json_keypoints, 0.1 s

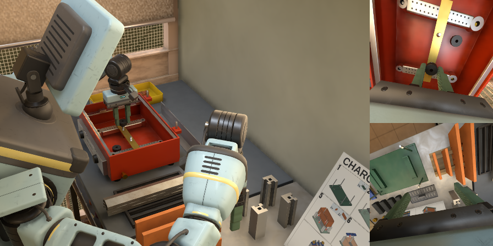R 476 -319 242, 0 0 -100, 0 100 0, 110. L 420 363 94, 0 -1 -100, -100 -9 0, 29. Base. Camera 107 -1007 943, 32 79 -53, 93 -37 0
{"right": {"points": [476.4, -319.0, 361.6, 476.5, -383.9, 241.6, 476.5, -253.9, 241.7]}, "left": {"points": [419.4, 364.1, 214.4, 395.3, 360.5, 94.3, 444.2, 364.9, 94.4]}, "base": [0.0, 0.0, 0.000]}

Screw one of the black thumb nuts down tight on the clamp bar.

{"right": {"points": [476.6, -318.5, 362.0, 476.6, -383.5, 242.0, 476.7, -253.5, 242.0]}, "left": {"points": [418.6, 363.7, 211.4, 408.5, 361.8, 91.4, 428.8, 363.6, 91.4]}, "base": [-0.1, 0.0, 0.000]}
